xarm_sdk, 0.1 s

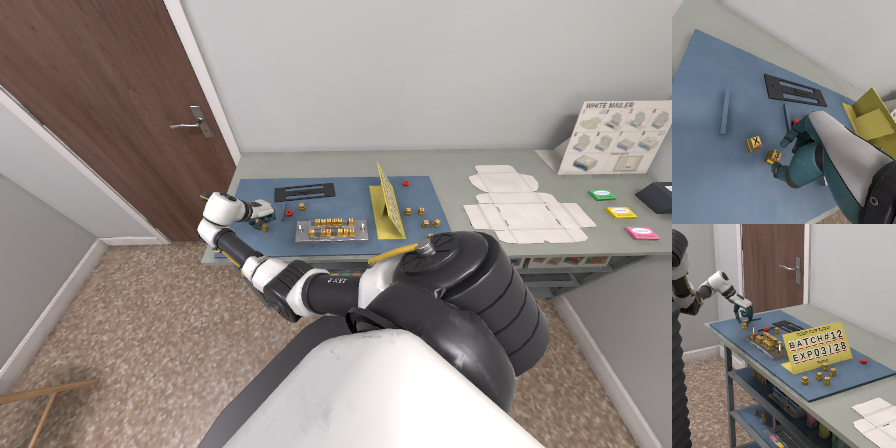R 572 -224 906, 0 0 -100, 26 -97 0, 14, tips 15 26 124, 15 67 125, 7 43 74, -10 40 66, -22 39 60. Base. Head -46 53. Camera 44 -56 1548, 42 -43 -80, -72 -70 0
arm.set_servo_cartesian([571.7, -223.7, 906.3, -179.9, -0.1, 14.8])
arm.set_gripper_position(124)
arm.move_thumb(14.6, 26.4, 124.1)
arm.move_index(15.2, 67.3, 125.0)
arm.move_middle(6.6, 43.5, 74.1)
arm.move_ring(-9.9, 40.4, 65.6)
arm.move_little(-21.5, 38.7, 59.6)
base.move(0.0, 0.0, 0.0)
head.move(-45.8, 52.8)

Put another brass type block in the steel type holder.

arm.set_servo_cartesian([572.2, -225.7, 896.8, -179.9, -0.2, 15.0])
arm.set_gripper_position(81)
arm.move_thumb(14.6, 30.4, 124.1)
arm.move_index(15.2, 64.3, 125.0)
arm.move_middle(6.5, 43.2, 74.0)
arm.move_ring(-9.9, 40.5, 65.4)
arm.move_little(-21.3, 38.7, 59.6)
base.move(0.1, 0.0, 0.0)
